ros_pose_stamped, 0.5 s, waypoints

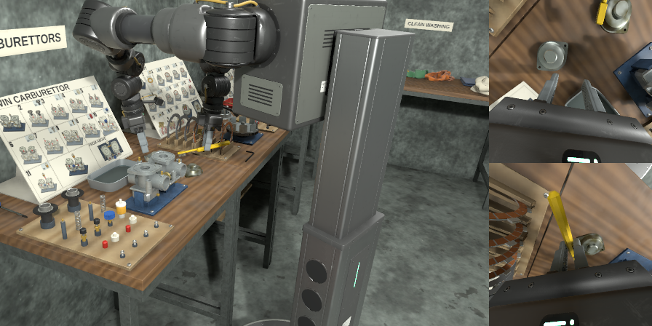R 447 -31 923, 6 11 -99, -90 44 0, 13. L 568 135 924, -12 -19 -97, -85 53 0, 46. Base. Camera -513 842 1428, 61 -68 -40, -73 -68 6
right_pose: {position: {x: 0.4468, y: -0.0312, z: 0.9229}, orientation: {x: -0.527, y: 0.847, z: 0.032, w: 0.055}}
right_gripper: {position: 0.0128}
left_pose: {position: {x: 0.5682, y: 0.1355, z: 0.9244}, orientation: {x: 0.483, y: -0.868, z: 0.057, w: 0.098}}
left_gripper: {position: 0.0458}
base: {forward: 0.0000, left: 0.0000, turn_left: 0.000}

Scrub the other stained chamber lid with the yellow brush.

right_pose: {position: {x: 0.3762, y: -0.1079, z: 0.9286}, orientation: {x: -0.650, y: 0.758, z: 0.033, w: 0.041}}
right_gripper: {position: 0.0000}
left_pose: {position: {x: 0.4665, y: 0.0670, z: 0.9263}, orientation: {x: 0.616, y: -0.780, z: 0.071, w: 0.089}}
base: {forward: -0.0001, left: 0.0000, turn_left: 0.000}
